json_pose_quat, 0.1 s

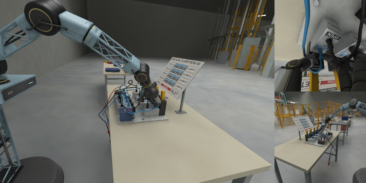R 1001 -99 959, 47 32 -82, -45 89 9, 6, tips 0 -14 175, 30 95 176, 0 14 177, -30 94 177. Base. Camera 681 -839 1309, 24 92 -32, 97 -23 5
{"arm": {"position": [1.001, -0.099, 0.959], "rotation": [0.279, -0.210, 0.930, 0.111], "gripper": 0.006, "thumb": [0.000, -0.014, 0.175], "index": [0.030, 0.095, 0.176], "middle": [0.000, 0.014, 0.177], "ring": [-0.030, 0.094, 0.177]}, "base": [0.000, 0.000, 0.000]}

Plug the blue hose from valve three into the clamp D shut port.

{"arm": {"position": [1.001, -0.098, 0.947], "rotation": [0.278, -0.211, 0.930, 0.111], "gripper": 0.000, "thumb": [0.000, 0.015, 0.158], "middle": [0.000, -0.032, 0.146], "ring": [-0.030, 0.095, 0.176]}}
